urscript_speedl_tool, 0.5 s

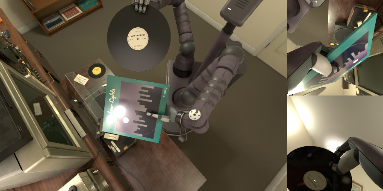R -11 483 616, -16 9 -98, 12 -99 -11, 0, tips 17 30 138, 21 42 141, 5 41 139, -12 41 135, -27 48 118. L 14 762 219, -99 -9 13, 1 -87 -49, 0, tips 16 -36 139, 21 -51 140, 4 -50 140, -12 -48 134, -28 -50 120. Camera 1297, -1 92 39, 100 1 0

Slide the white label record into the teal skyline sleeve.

speedl(in_tool([-0.001, 0.000, -0.002, 0.01, 0.00, 0.00]), a=5) # right
rq_move(255) # right
set_thumb([0.000, 0.000, 0.000]) # right
set_index([0.000, 0.000, 0.000]) # right
set_middle([0.000, 0.000, 0.000]) # right
set_ring([0.000, 0.000, 0.000]) # right
set_little([0.000, 0.000, 0.000]) # right
speedl(in_tool([-0.001, 0.000, 0.001, 0.00, -0.01, 0.00]), a=5) # left
rq_move(254) # left
set_thumb([0.000, 0.000, 0.000]) # left
set_index([0.000, 0.000, 0.000]) # left
set_middle([0.000, 0.000, 0.000]) # left
set_ring([0.000, 0.000, 0.000]) # left
set_little([0.000, 0.000, 0.000]) # left
